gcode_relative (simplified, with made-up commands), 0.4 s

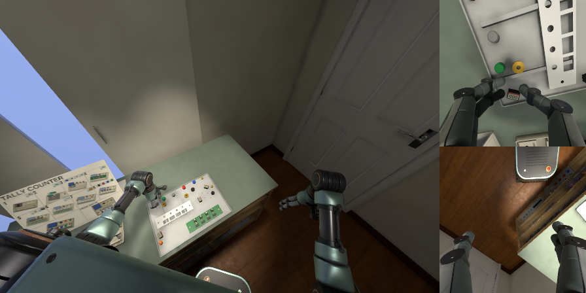R 452 -259 1014, 0 0 -100, 0 100 0, 126, tips 0 -75 146, 12 74 147, -12 74 147. L 400 456 840, 0 1 -100, -90 -44 0, 22, tips 0 19 144, 12 -20 145, -12 -20 146. Base. Head 14 46. Camera 131 20 1664, 68 16 -72, 23 -97 0

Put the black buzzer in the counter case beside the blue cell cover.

T1 G91 G1 X0.1 Y-0.4 Z-0.1
T2 G91 G1 X66.4 Y-79.6 Z-7.0 A-0.3 B0.1 C-6.5 S30.2
